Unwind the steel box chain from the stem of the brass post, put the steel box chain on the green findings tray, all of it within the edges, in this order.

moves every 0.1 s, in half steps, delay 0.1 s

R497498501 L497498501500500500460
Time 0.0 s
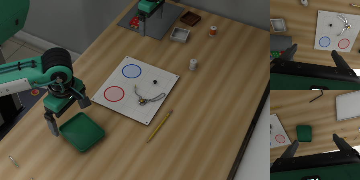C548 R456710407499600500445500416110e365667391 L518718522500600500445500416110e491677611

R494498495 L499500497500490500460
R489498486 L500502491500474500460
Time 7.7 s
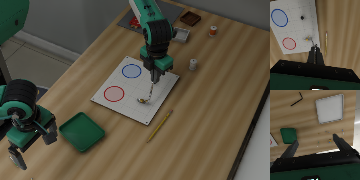C548 R439710380499600500445500416110e346670385 L520731464500600500568500426004e489680552

hold
hold
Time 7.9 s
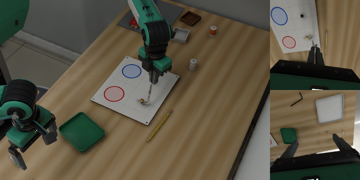C548 R439710381499600500445500416110e346670385 L519731463500600500568500426004e489680552

hold
hold
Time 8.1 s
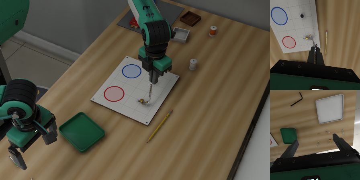C548 R439710381499600500445500416110e346670385 L519731463500600500568500426004e489680552

hold
hold
hold
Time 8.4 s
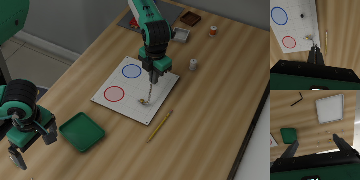C548 R439710381499600500445500416110e346670385 L519731463500600500568500426004e489680552

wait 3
L497490501
L496480500
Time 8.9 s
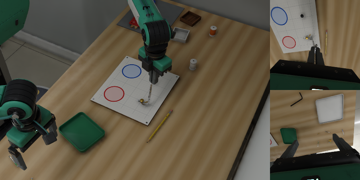C548 R439710381499600500445500416110e346670385 L519731463500600500568500426004e489680552

L493466497e492482488
L489454495e490474482
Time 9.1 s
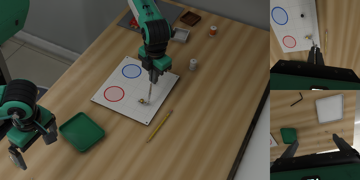C548 R439710381499600500445500416110e347670385 L519728463500600500568500426004e488678551

L483436490
L474430486
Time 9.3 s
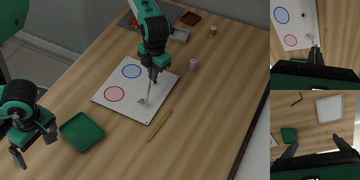C548 R439710381499600500445500416110e346670385 L517722462500600500568500426004e487674550

L451440478
L427456471
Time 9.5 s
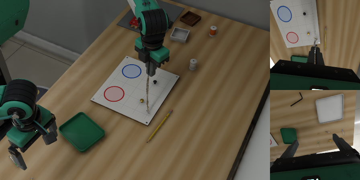C548 R439710381499600500445500416110e346670385 L514715460500600500568500426004e486671548

L416476468e486484474
L411492468e487490476
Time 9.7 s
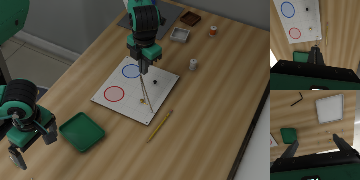C548 R439710381499600500445500416110e347670385 L506711456500600500568500426004e484669546

L409498467e485494469
L409498467
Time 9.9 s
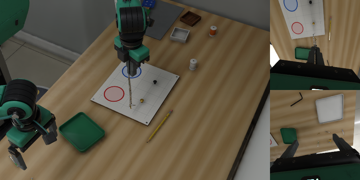C548 R439710380499600500445500416110e347670385 L496711452500600500568500426004e483668544

L407498467
L409498467
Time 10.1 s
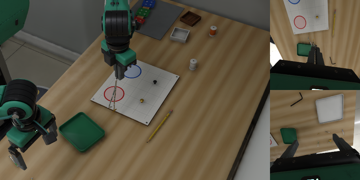C548 R439710381499600500445500416110e347670385 L486711448500600500568500426004e481667540

L409500467
L413506469
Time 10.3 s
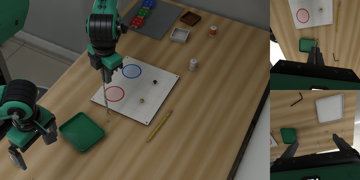C548 R439710381499600500445500416110e347670385 L476711444500600500568500426004e479667536

L424530474e480510462
L439558479e486524467
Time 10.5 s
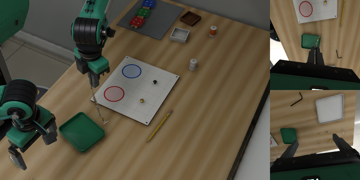C548 R439710381499600500445500416110e347670385 L466712441500600500568500426004e477668532

L464578488e497540479
L481590494e502548486
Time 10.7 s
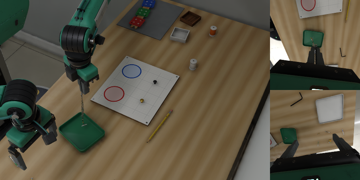C548 R439710380499600500445500416110e347670385 L461720438500600500567500426004e476672530

L488594497e503552488
L487594499e501552487
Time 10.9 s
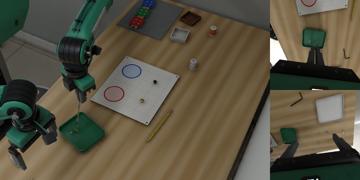C548 R439710381499600500445500416110e347670385 L459731438500600500568500426004e477677529

L487592499e499550488
L488590497
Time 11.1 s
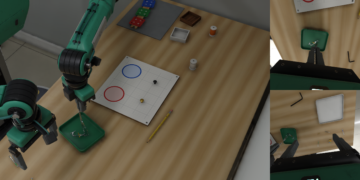C548 R439710381499600500445500416110e347670385 L458741437500600500568500426004e477682528

L490582498
L492570499
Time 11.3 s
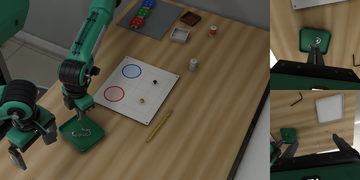C548 R439710380499600500445500416110e347670385 L457751436500600500568500426004e476688527

L491558500
L494546499
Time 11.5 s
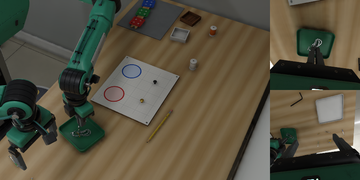C548 R439710381499600500445500416110e347670385 L456759436500600500568500426004e476692526

L496530500
L497518501
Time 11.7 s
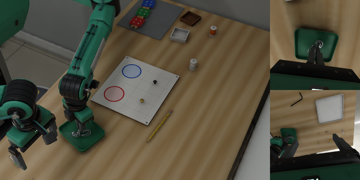C548 R439710381499600500445500416110e347670385 L455763436500600500568500426004e475694526

L499506502
L498502504
